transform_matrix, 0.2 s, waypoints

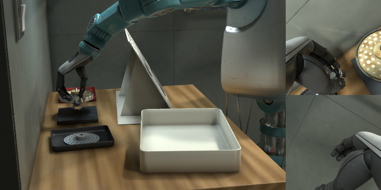R 402 -229 50, 54 1 -84, 78 -38 50, 70, tips 15 4 125, 21 89 125, 4 90 125. L 334 597 105, 0 -8 -100, -47 -88 8, 20, tips 15 -29 124, 22 -64 125, 4 -65 125. Base. Camera -837 1308 465, 74 -62 -26, -65 -76 -2
right matrix: 0.312 0.779 0.544 0.402 0.925 -0.380 0.015 -0.229 0.218 0.499 -0.839 0.050; gripper: 0.070; thumb: 0.015 0.004 0.125; index: 0.021 0.089 0.125; middle: 0.004 0.090 0.125
left matrix: 0.881 -0.473 -0.004 0.334 -0.472 -0.878 -0.083 0.597 0.036 0.075 -0.997 0.105; gripper: 0.020; thumb: 0.015 -0.029 0.124; index: 0.022 -0.064 0.125; middle: 0.004 -0.065 0.125
base: 0.000 0.000 0.000

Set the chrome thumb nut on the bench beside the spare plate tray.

right matrix: 0.312 0.775 0.549 0.401 0.924 -0.383 0.015 -0.229 0.222 0.503 -0.836 0.050; thumb: 0.015 0.004 0.124
left matrix: 0.604 -0.797 0.002 0.318 -0.797 -0.604 -0.005 0.611 0.005 0.001 -1.000 0.038; gripper: 0.005; thumb: 0.016 -0.046 0.119; index: 0.021 -0.053 0.122; middle: 0.004 -0.058 0.123
base: 0.001 0.000 0.000
